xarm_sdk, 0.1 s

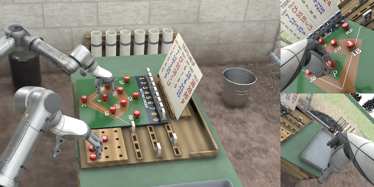R 493 -301 1190, 0 0 -100, 100 0 0, 104, tips 9 -10 133, 25 112 135, 7 113 135, -11 113 131. L 652 372 915, -2 -1 -100, -100 0 2, 23, tips 15 -31 134, 25 -71 135, 7 -70 135, -11 -47 60. Base. Camera 474 -1216 2039, 18 80 -57, 98 -18 5
right.set_servo_cartesian([493.1, -300.8, 1190.4, -179.9, 0.0, 90.0])
right.set_gripper_position(850)
right.move_thumb(8.8, -10.0, 133.1)
right.move_index(24.9, 112.3, 134.9)
right.move_middle(6.5, 112.7, 135.3)
right.move_ring(-11.4, 113.1, 131.3)
left.set_servo_cartesian([651.9, 372.2, 914.6, 178.6, -0.7, -90.2])
left.set_gripper_position(185)
left.move_thumb(15.4, -31.5, 134.2)
left.move_index(25.4, -70.8, 135.1)
left.move_middle(6.9, -69.7, 134.9)
left.move_ring(-10.8, -46.9, 60.1)
base.move(0.0, 0.0, 0.0)

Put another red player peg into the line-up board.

right.set_servo_cartesian([493.5, -300.9, 1190.3, -179.9, 0.0, 90.0])
right.move_thumb(8.8, -9.9, 133.1)
left.set_servo_cartesian([650.8, 372.5, 910.1, 180.4, -0.5, -90.2])
left.set_gripper_position(58)
left.move_thumb(14.4, -45.4, 130.7)
left.move_index(24.3, -63.8, 133.1)
left.move_middle(6.9, -63.4, 132.5)
left.move_ring(-10.8, -47.0, 60.1)
base.move(0.1, 0.0, 0.0)
